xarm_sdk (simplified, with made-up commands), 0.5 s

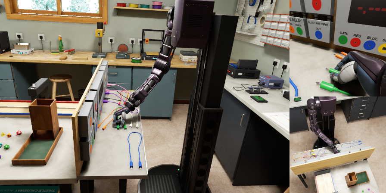R 394 81 11, 8 56 -82, 100 -2 9, 4, tips 17 28 104, 13 51 106, 5 36 62, -8 34 55, -18 33 50. Base. Camera 358 1111 611, -9 -92 -38, -100 8 6
arm.set_servo_cartesian([393.6, 81.4, 10.6, 174.0, -34.3, 92.3])
arm.set_gripper_position(39)
arm.move_thumb(17.4, 27.5, 104.5)
arm.move_index(13.4, 51.2, 105.9)
arm.move_middle(5.0, 36.4, 62.2)
arm.move_ring(-8.0, 34.2, 55.5)
arm.move_little(-18.2, 32.9, 50.1)
base.move(0.0, 0.0, 0.0)

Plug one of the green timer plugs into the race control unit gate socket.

arm.set_servo_cartesian([394.8, 78.0, 15.8, 174.3, -33.9, 91.5])
arm.set_gripper_position(0)
arm.move_thumb(14.2, 41.3, 99.9)
arm.move_index(15.6, 34.5, 99.6)
arm.move_middle(5.0, 36.4, 59.2)
arm.move_ring(-8.0, 34.2, 53.5)
arm.move_little(-17.7, 32.9, 48.6)
